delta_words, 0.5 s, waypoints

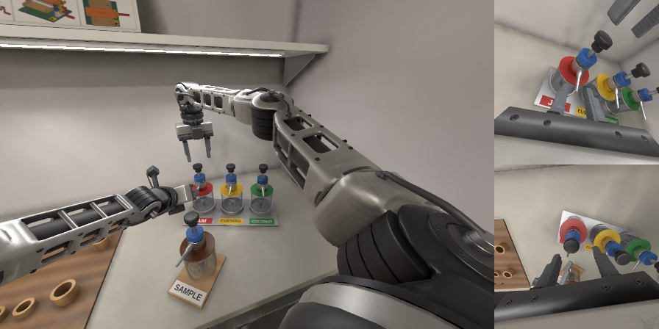R -173 257 533, 1 100 0, 88 0 47, 59. L -192 360 447, 18 53 83, 94 -33 1, 30. Base. Head -48 29. Camera 1372, 0 48 88, 100 0 0

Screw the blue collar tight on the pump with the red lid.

R left 11 down 12 away 2 ccw 3 L right 0 B500500500 E501500
